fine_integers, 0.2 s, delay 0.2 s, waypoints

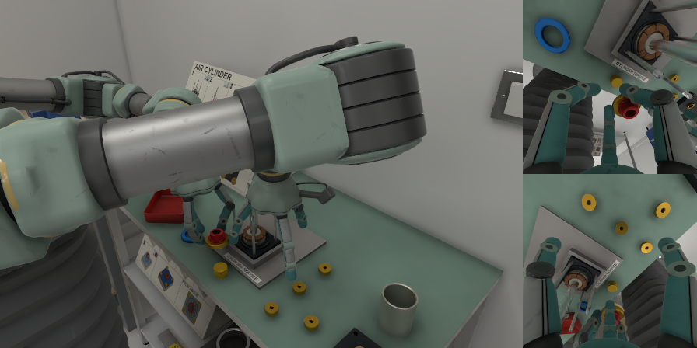R 479 -187 95, 0 -1 -100, -100 -4 0, 142, tips 0 -83 147, 71 41 147, -70 41 147. L 417 -59 90, -1 -22 -98, 86 -50 10, 35, tips 0 25 146, 21 -12 147, -22 -14 147. Base. Camera 81 -571 566, 60 63 -50, 71 -70 -3
47867,-18671,9462,22657,-21703,151,14210,0,-8257,14694,7106,4080,14674,-7030,4077,14703,41704,-5876,8952,25650,14625,-1705,3469,0,2477,14632,2148,-1240,14660,-2220,-1439,14728,0,0,0

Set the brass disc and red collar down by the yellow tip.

47754,-18201,7613,22418,-22018,62,14210,0,-8185,14685,7102,4070,14681,-7640,4402,14404,41169,-5534,7134,25174,15236,-1661,3442,0,2549,14710,2186,-1249,14671,-2445,-805,14703,-5,68,3
